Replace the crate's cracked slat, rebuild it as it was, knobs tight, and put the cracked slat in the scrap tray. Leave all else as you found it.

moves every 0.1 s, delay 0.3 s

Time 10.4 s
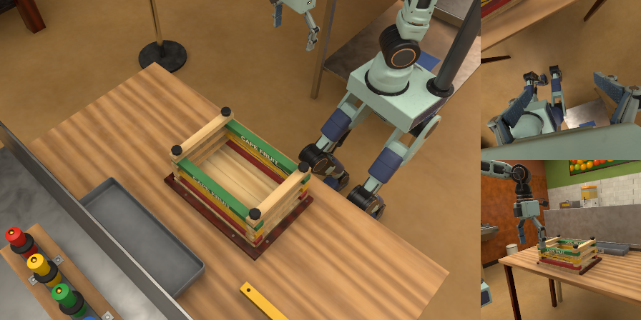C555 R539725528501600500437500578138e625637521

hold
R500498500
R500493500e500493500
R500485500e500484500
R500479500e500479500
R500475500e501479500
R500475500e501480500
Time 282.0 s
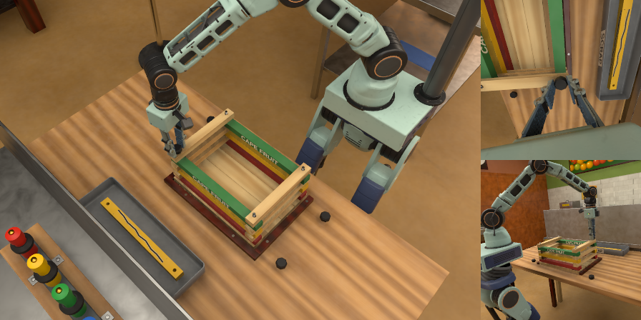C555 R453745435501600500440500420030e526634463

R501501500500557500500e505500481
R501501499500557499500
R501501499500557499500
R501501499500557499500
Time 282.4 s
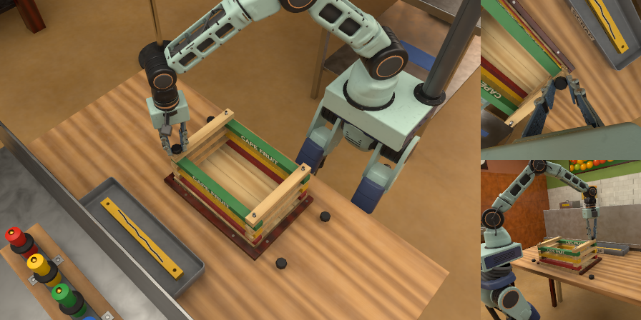C555 R453745435500600500401500487030e528634457

R501501499500557499500
R501501499500557499500
R501501499500556499500
R501501499500556499500
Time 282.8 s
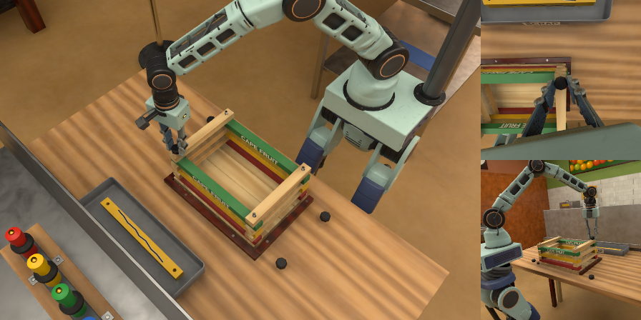C555 R453745435500600500426500567030e530634450

R501501499500557499500
R501501499500557499500
R501501499500557499500
R501501499500557500500
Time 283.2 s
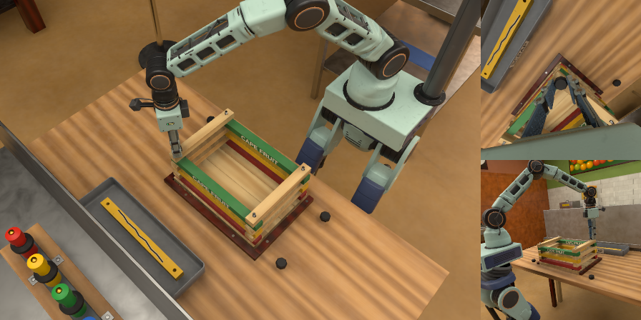C555 R453745435500600500500500600030e531636444

R501501499500557500500
R501501499500557499500e504508482
R501501498500557499500
R502501498500557499500
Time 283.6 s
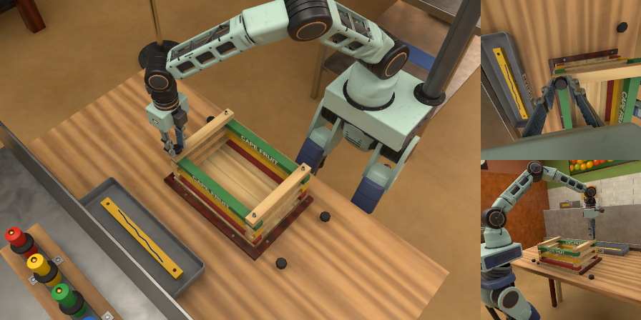C555 R452745435500600500575500566030e532638438

R502502498500557499500
R502502498500557499500
R502502498500557499500
R502502498500557499500
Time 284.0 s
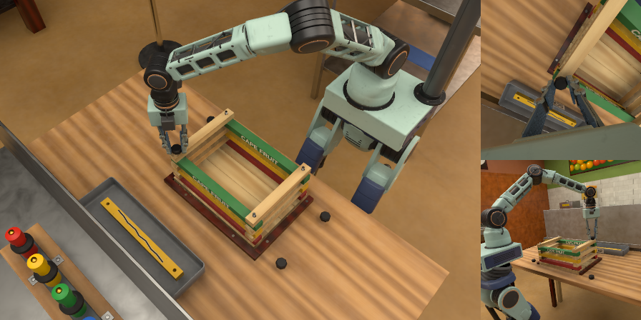C555 R452745435500600500599500486030e534641431

R501502498500544499500
R501502498500522499500
hold
hold
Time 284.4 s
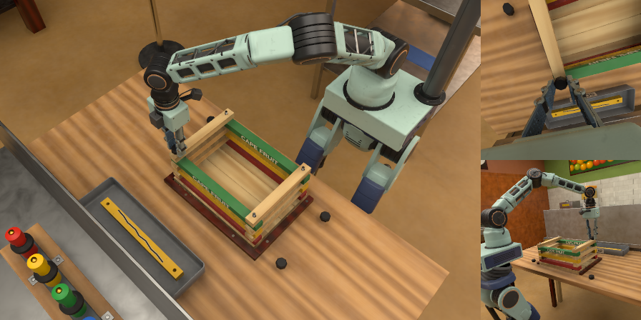C555 R452745435500600500561501421030e535645425

R500500500500500500500
hold
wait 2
R500500500500499500511
hold
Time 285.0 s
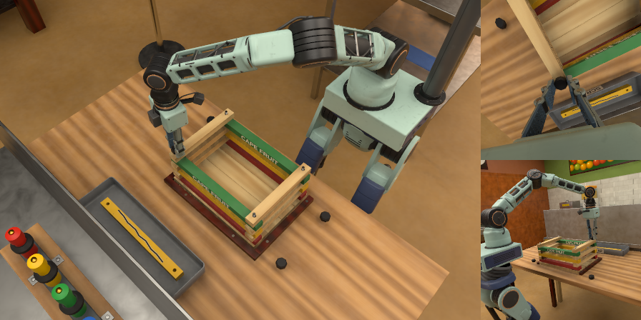C555 R452745435500600500556500417030e535645425

R500500500500500500500
hold
R500500500500498500500
R501501499500480499500
R501501499500458499500
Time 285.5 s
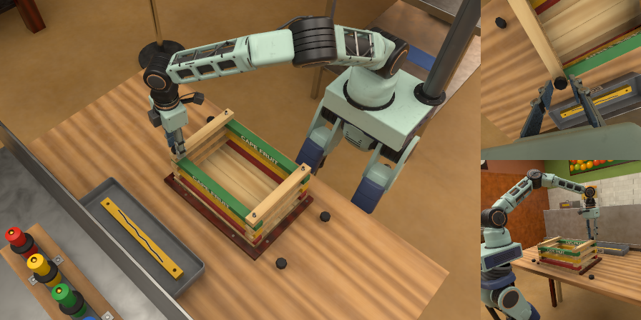C555 R452745435500600500556500417041e535645425

R500501500500446500500
R500500500499443500500
R500500500499444500500
R499499500499444501500
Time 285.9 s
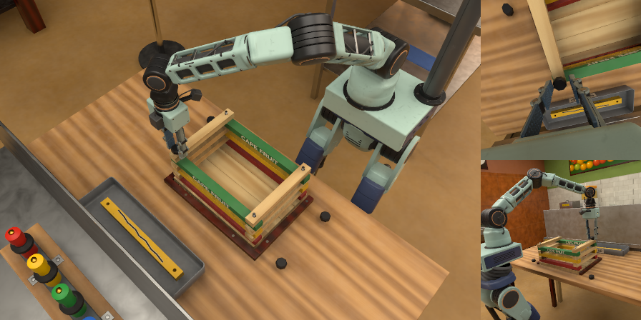C555 R453745435501600500585500447041e534643429

R500499500500443501500
R501499500500443500500
R500500500500444500500
R499500501500444500500
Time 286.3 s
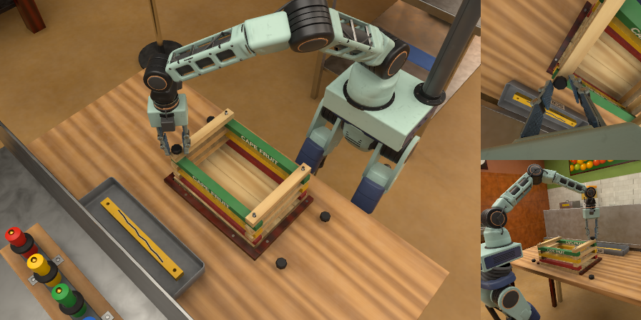C555 R453745435500600500596500528041e533639436

R500500501500443500500
R500500500499444500500e497496512
R500500500499443500500
R500500500500444500500
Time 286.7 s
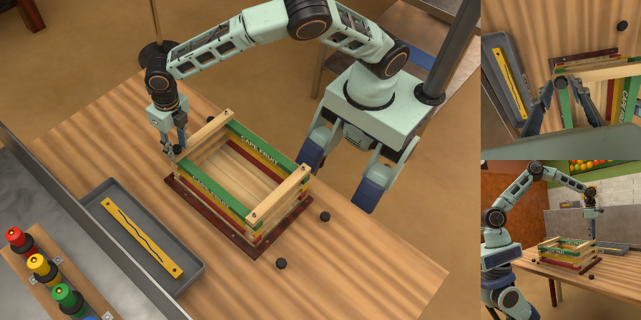C555 R453745435501600500543499590041e531636442

R500500500500444501500
R500500500500444501500
R500499500500444500500
R500500500500444500500
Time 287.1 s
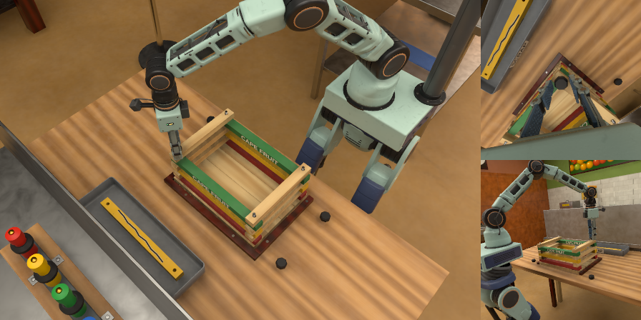C555 R453745435501600500461500592041e530635448

R500500501500444500500
R500500501500444500500
R500500500500443500500
R500500500500443500500
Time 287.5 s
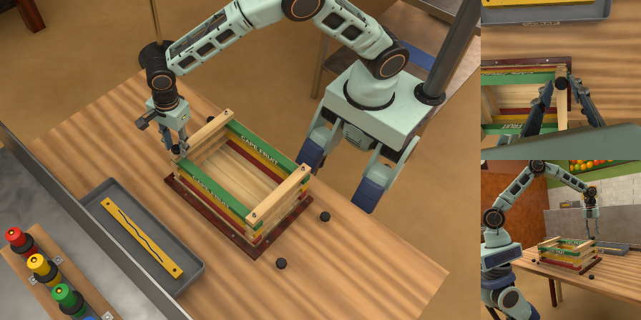C555 R453745435500600500405500532041e528634454

R500500500500443500500
R500500500500444500500
R500500500500444500500
R500500501500445500460
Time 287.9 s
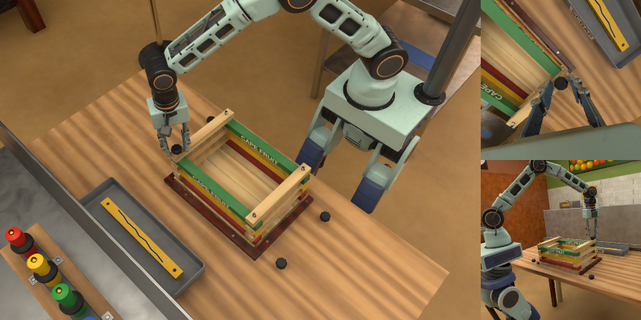C555 R453745435500600500414500450041e526634461

R500500501500462500500
R500500500500485500500
hold
hold
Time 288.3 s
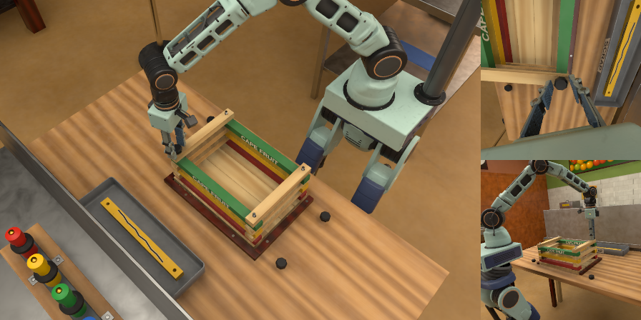C555 R453745435501600500476500403037e524635467

hold
hold
hold
R500500500500500500511
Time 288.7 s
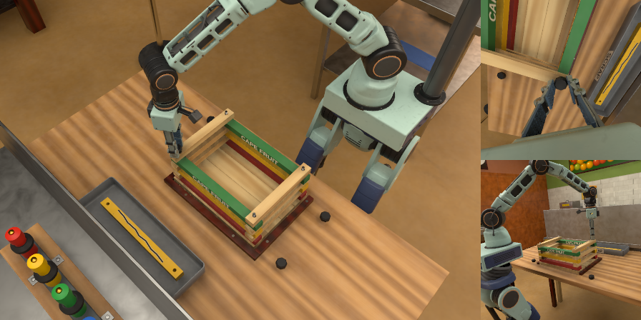C555 R453745435500600500482500402030e524635467

hold
hold
hold
R500500500499497500500
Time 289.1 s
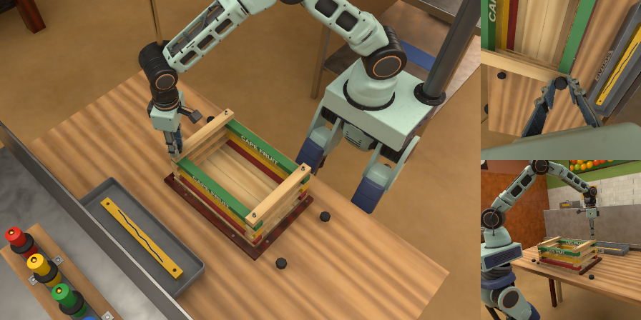C555 R453745435500600500482501402037e524635467

R500500500499489500500
R500500500500486500460
R500500500500491500500
hold
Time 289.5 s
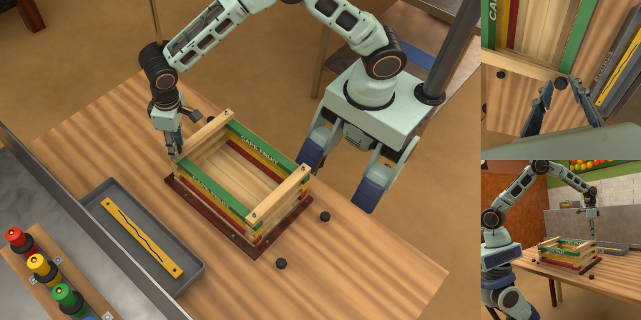C555 R453745435500600500489500401041e524635468

hold
hold
hold
hold
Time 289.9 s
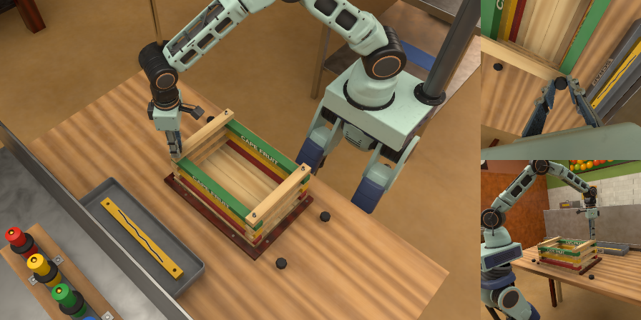C555 R453745435500600500497500400029e524635468

hold
R500500500500524500500
R500500500500548500500
R500500500500557500500
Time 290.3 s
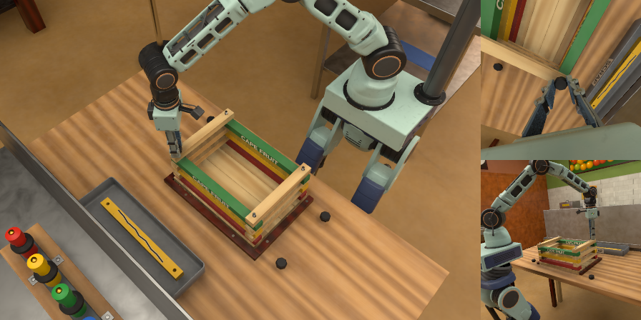C555 R453745435501600500497500400029e524635468

R500500500500558499500
R500500500500558499500
R500500500500558500500
R500500500500558500500
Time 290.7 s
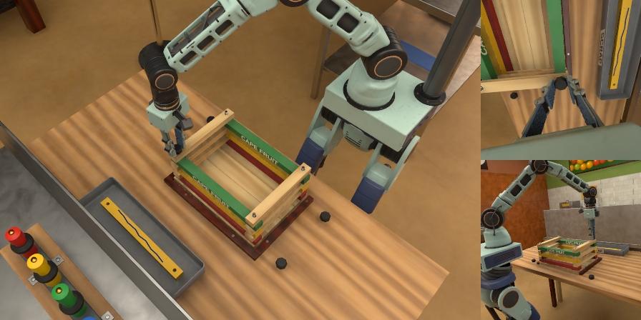C555 R453745435500600500428500431029e526634462

R501500500500558499500
R501500500500558499500e505501481
R501500500500557499500
R501501500500558499500
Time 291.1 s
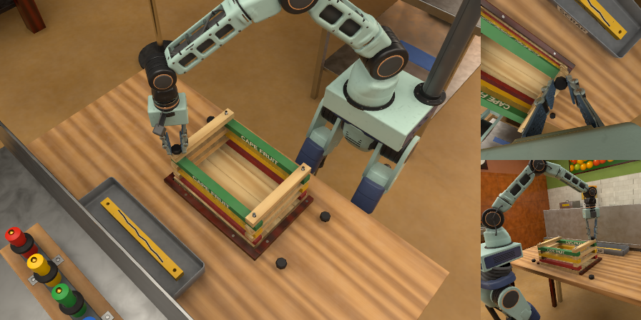C555 R453745435500600500401500510029e528634456

R501501499500557499500
R501501499500557499500
R501501499500558499500
R501501499500558499500
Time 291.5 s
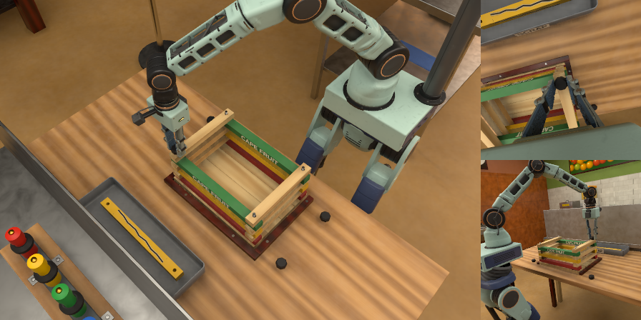C555 R453745435500600500443500582029e530634449

R501501499500558499500
R501501499499558499500
R501501499499558499500
R502501499499558499500
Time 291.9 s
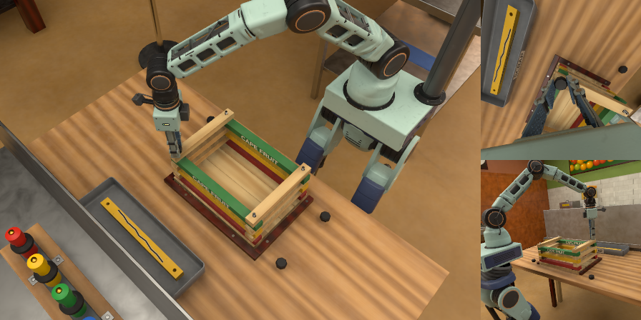C555 R452745435500600501525499597029e531636442

R502501498499556499500
R502501498499546499500
R501501498499536499500
R501501498499531499500
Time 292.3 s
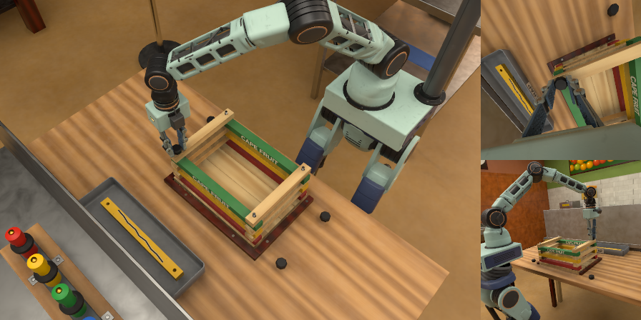C555 R452745435500600501589500545029e533639436

R501501498500530499500e502506490
R502501498500529500500
R502501498500528499500
R501501498500522499500
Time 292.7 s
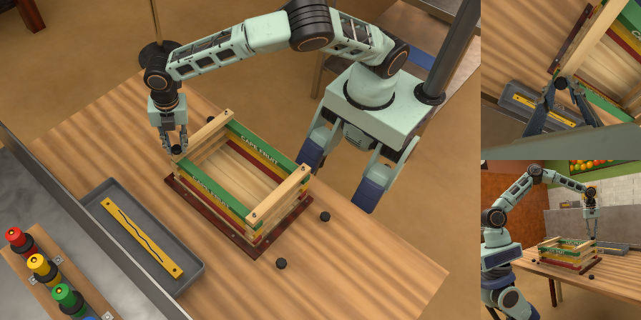C555 R452745435500600500600500498029e533641432

R501501498500515499500
R501501498500511499500
R501501498500511500500
R501501498500511500500
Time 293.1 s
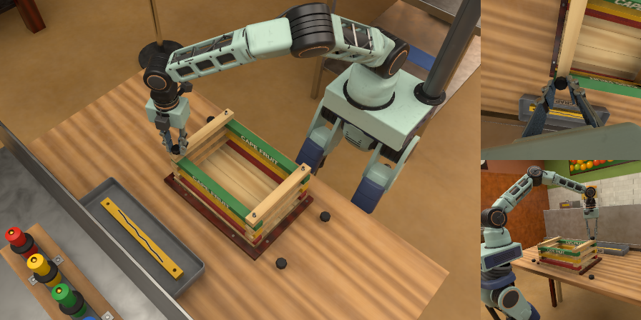C555 R452745435500600500594500467029e534642430

R501501498499510499500
R501501498499507499500
hold
hold
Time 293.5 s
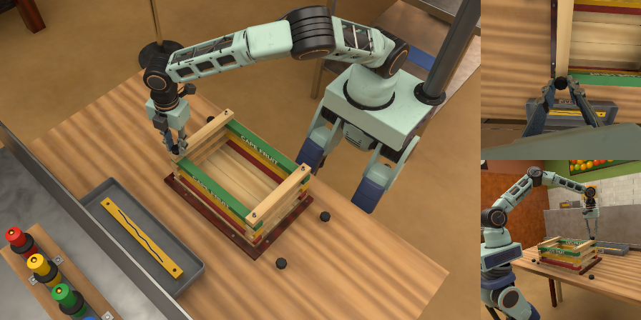C555 R452745435500600500589500454029e534643429

R500500500500500500500
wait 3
R500500500500500500523
hold
hold
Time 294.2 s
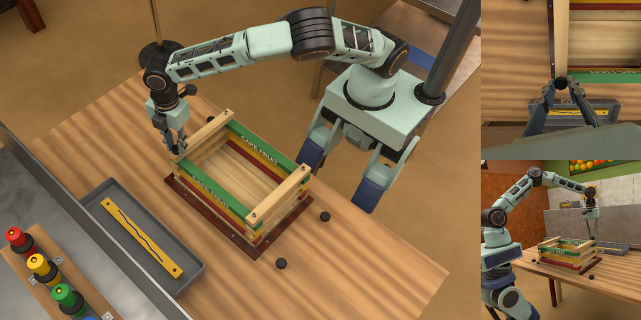C555 R452745435500600500588500452029e534643429

R500500500
hold
hold
R500499500
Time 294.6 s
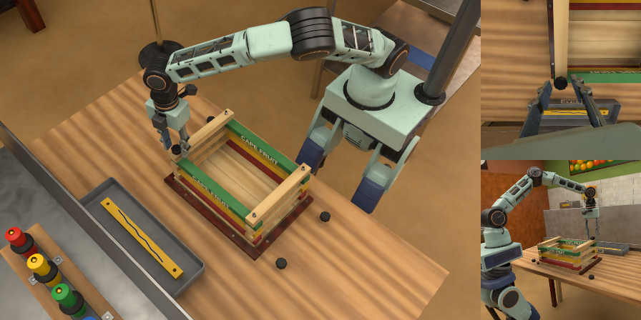C555 R452745435500600500588500452052e534643429

R501492499
R501483499
R503478505500496500500
R504479513500489500500
R508488529500476500500
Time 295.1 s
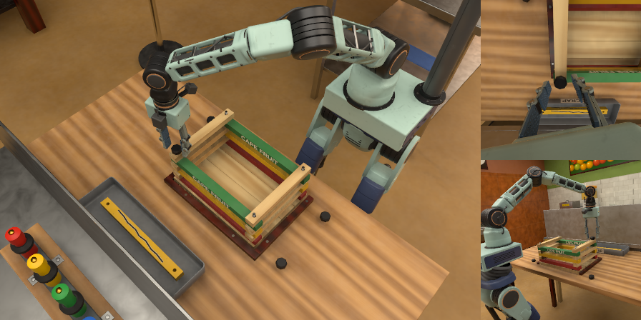C555 R453742435500600500588500452052e535641429

R513498543499462500500
R516507551499455500500
R517513553500452500500
R516519552501452500500
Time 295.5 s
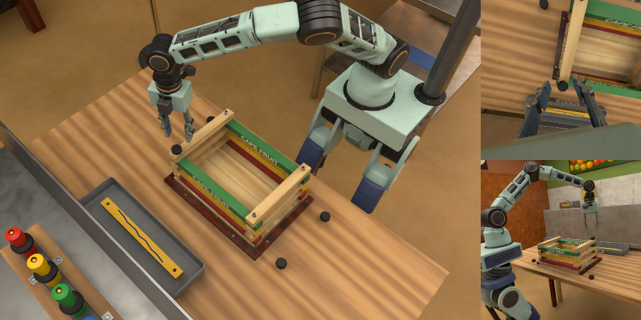C555 R456736446500600500599500485052e537633437

R516522551501453500500
R515526549500455500500
R514529547500457500500
R514535545501460500500
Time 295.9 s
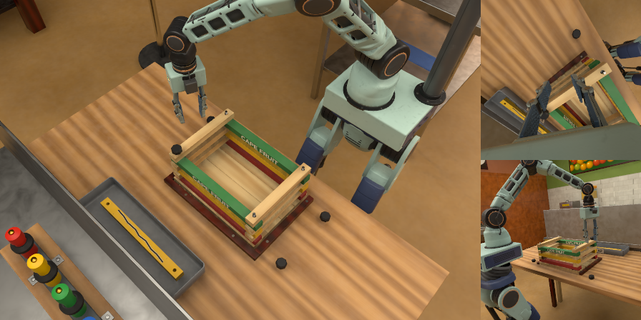C555 R464744469500600500585500553052e536627451

R512539541501463500500
R510543532500470500500
R507545524500478500500
R505538514500487500500
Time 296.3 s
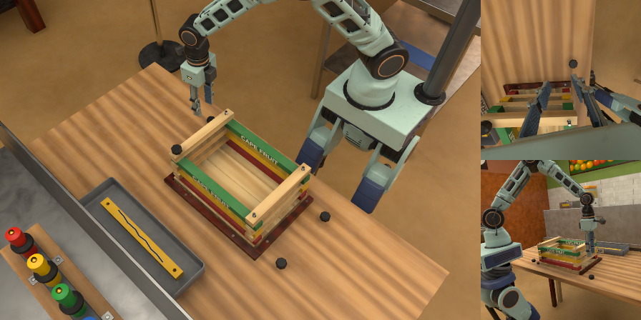C555 R470759488501600500540500591052e530629465

R502526506501494501500
R500514501501498501500
R500505500
hold
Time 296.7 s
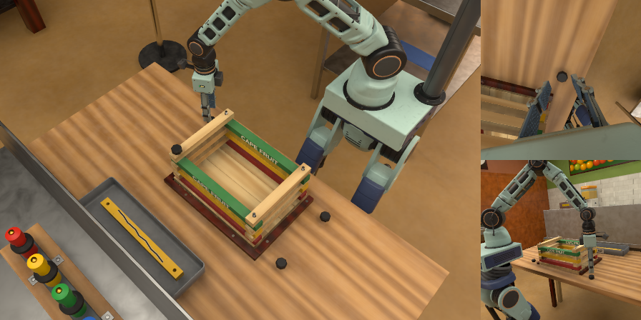C555 R472775495501600500519500598052e523636472

hold
R500507501
R501516502
R501519501
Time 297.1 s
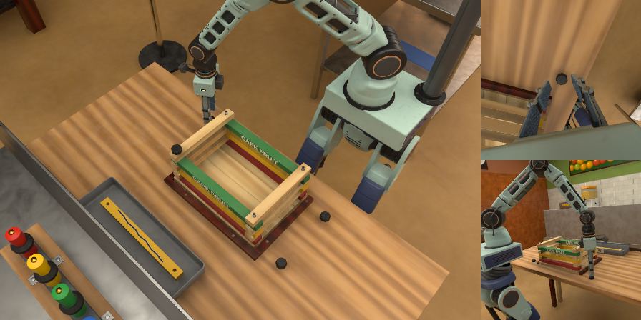C555 R472776495500600500519500598052e522637472

R500516500
R499509499
hold
hold
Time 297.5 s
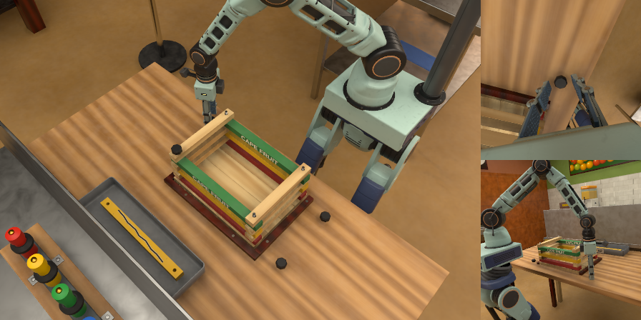C555 R472783495501600500519500598052e519641473

R500500501500500500460
R500500501500500500460
R500500500500500500460
R500500500500500500460
R500500500500500500468
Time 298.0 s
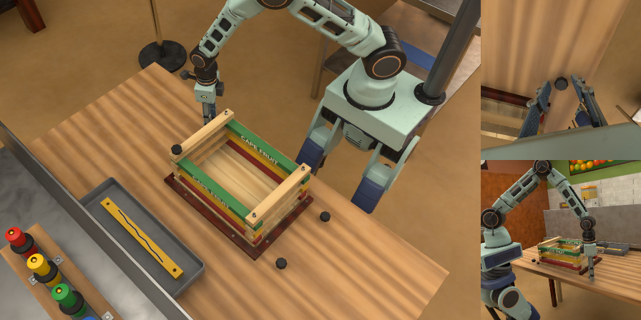C555 R472784496501600500519500598049e518642474

hold
hold
hold
hold
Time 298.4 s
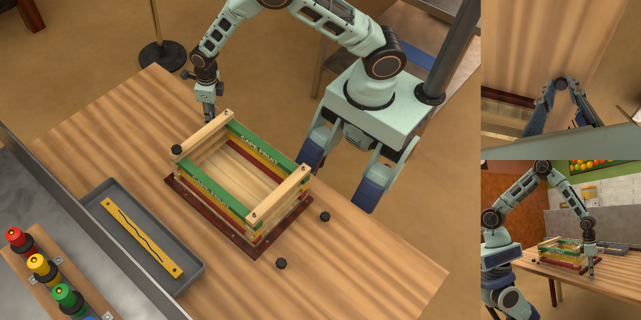C555 R472784496501600500519500598029e518642474

hold
R500488500
R501475500500499500500
R502460499500495500500
R503449496500489500500
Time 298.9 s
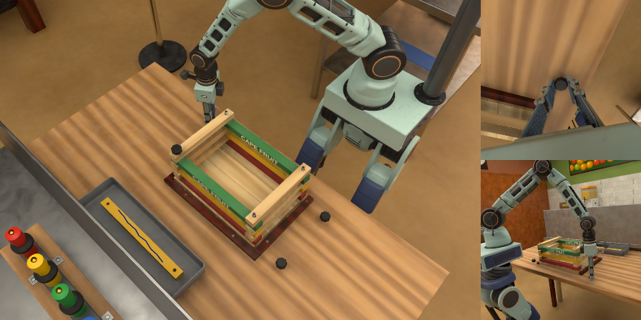C555 R472783496501600500519500598028e519641473

R505444492500476499500
R507444489500463499500
R509453486500453499500
R510463485500449500500
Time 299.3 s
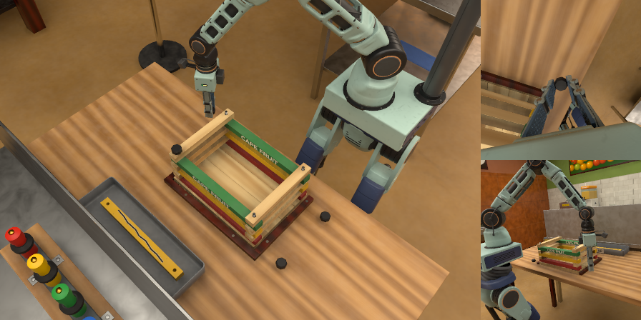C555 R473765494499600500507500600028e531628472

R509472485500447500500
R510477484500447500500
R510482484500447499500
R510486484500446499500
